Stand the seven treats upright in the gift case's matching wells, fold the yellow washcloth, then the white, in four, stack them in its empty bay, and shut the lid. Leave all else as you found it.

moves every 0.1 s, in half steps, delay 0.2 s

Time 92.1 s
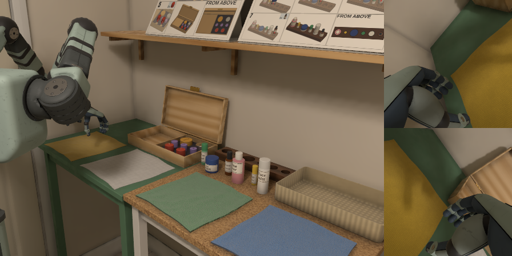C519 R404618581500600500568500573046t513510604i518569605m503569605r490569602e414518531 L369618616500600500440500420046t513490605i517431605m503431605r490431602e342518551

hold
R501514498 L498512499500504500500
R503530500 L499530502500510500500
R504552501500502500500 L497550505500516500500
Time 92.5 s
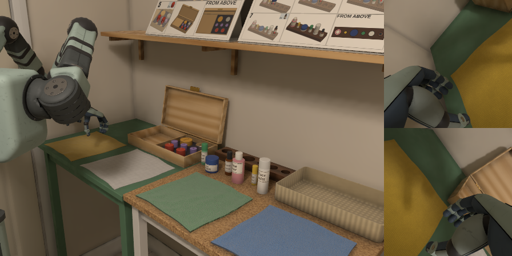C519 R404618581500600500568500573046t513510604i518569605m503569605r490569602e413518532 L369618616500600500440500420046t513490605i517431605m503431605r490431602e342518551

R505566503e499558529 L495562507501520498500
R503562502e512562528 L495558507501516498500
R503546500e512550521 L497544500500508500500
R502534497 L500532497
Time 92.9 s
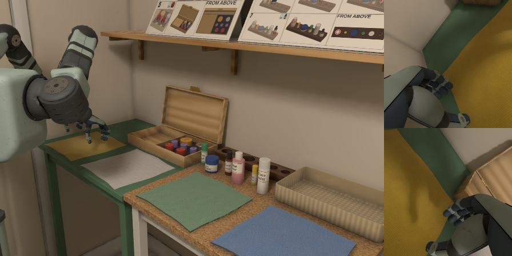C519 R404628581500600499569500573046t513510604i518569605m503569605r490569602e413525536 L369627617500600500432500427046t513490605i517431605m503431605r490431602e340526557

R502528497 L501526496
R502518497 L500518497
R500508497
hold
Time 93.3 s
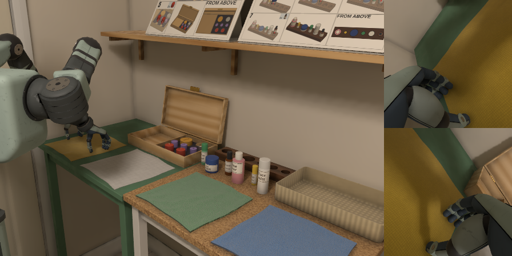C519 R405636582500600500569500573046t513510604i518569605m503569605r490569602e414533539 L368636617500600500429500429046t513490605i517431605m503431605r490431602e339532560

L501504498500500500500
Rt500501500i500499500r500499500 Lt500499500i500501500m500501500r500501500
Rt500504500i500495500m500496500r500495500 Lt500495500i500505500m500504500r500505500
Rt500505500m500495500 Lm500505500
Ri500495500r500495500 Li500505500r500505500
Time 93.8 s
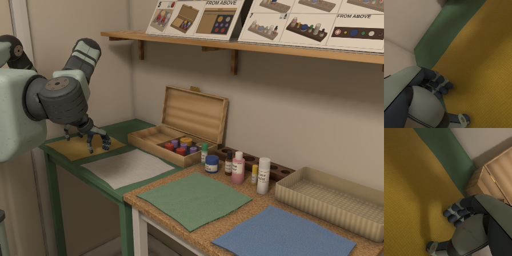C519 R405636582501600500569499573045t513510604i518569605m503568605r490568602e413534539 L368636617500600500429500429046t513490604i517432605m503432605r490431602e339533560

Rt500505500i500495500m500495500r500495500 Lt500495500i500505500m500505500r500505500
Ri500495500m500496500r500495500 Li500505500m500505500r500505500
Rt500505500i500495500m500496500r500495500 Lt500495500i500505500r500505500
Ri500494500m500496500r500495500 Lt500495500i500505500m500505500r500506500
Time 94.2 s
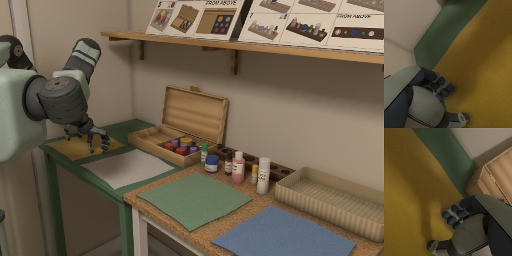C519 R405636582500600500569499573038t513513604i518564605m504563605r490562602e414534539 L368636617500600500429500429038t513488605i517438605m504438605r490438602e339533560

Rt500505500m500496500r500495500 Lt500495500i500505500m500504500r500506500
Rt500505500i500494500m500496500r500495500 Lt500494500i500505500m500504500r500506500
Rt500505500i500494500m500496500r500495500 Lt500494500i500505500m500504500r500506500
Rt500505500i500494500m500496500r500495500 Lt500494500i500505500m500504500r500506500
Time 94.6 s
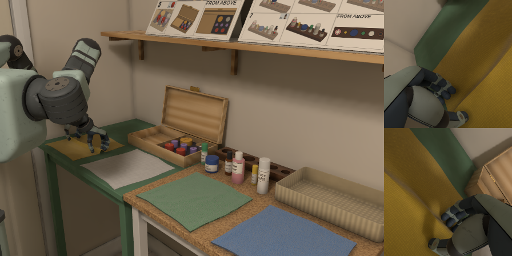C519 R405636582500600500569499573030t512516605i518560606m504558605r490556602e414534539 L368636617500600500429500429030t512486605i517444605m504443605r490444602e339533560

Rt500506500i500494500m500496501r500495500 Lt500493500i500506500m500504500r500506500
Rt500506500i500494500m500496501r500495500 Lt500493500i500506500m500504500r500506500
Rt500506500i500493500m500495500r500494500 Lt500492500i500506500m500504501r500506500
Rt500506500i500493500m500494500r500494500 Lt500492499i500506499m500504500r500506500
